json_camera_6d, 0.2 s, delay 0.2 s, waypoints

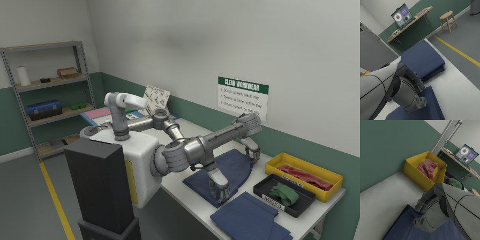R 447 241 1480, 2 88 47, 68 34 -66, 20, tips 16 32 134, 25 69 135, 6 69 135, -12 70 131. L 186 385 1171, 1 90 43, -69 -30 66, 19, tips 16 -33 134, 25 -69 136, 6 -68 135, -11 -69 131. Base. Camera 851, -6 -92 -38
{"right": {"position": [0.447, 0.241, 1.480], "rotation": [0.736, -0.332, 0.589, 0.676, 0.337, -0.655], "gripper": 0.020, "thumb": [0.016, 0.032, 0.134], "index": [0.025, 0.069, 0.135], "middle": [0.006, 0.069, 0.135], "ring": [-0.012, 0.070, 0.131]}, "left": {"position": [0.186, 0.385, 1.171], "rotation": [-0.722, 0.306, -0.621, -0.692, -0.301, 0.656], "gripper": 0.019, "thumb": [0.016, -0.033, 0.134], "index": [0.025, -0.069, 0.136], "middle": [0.006, -0.068, 0.135], "ring": [-0.011, -0.069, 0.131]}, "base": [0.000, 0.000, 0.000]}

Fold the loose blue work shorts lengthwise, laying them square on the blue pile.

{"right": {"position": [0.450, 0.241, 1.473], "rotation": [0.736, -0.332, 0.590, 0.676, 0.326, -0.660], "gripper": 0.032, "thumb": [0.014, 0.025, 0.134], "index": [0.025, 0.076, 0.135], "middle": [0.006, 0.077, 0.135], "ring": [-0.012, 0.077, 0.131]}, "left": {"position": [0.190, 0.386, 1.165], "rotation": [-0.722, 0.306, -0.621, -0.692, -0.290, 0.661], "gripper": 0.029, "thumb": [0.014, -0.026, 0.134], "index": [0.025, -0.075, 0.136], "middle": [0.006, -0.075, 0.135], "ring": [-0.011, -0.075, 0.131]}, "base": [0.000, 0.000, 0.000]}
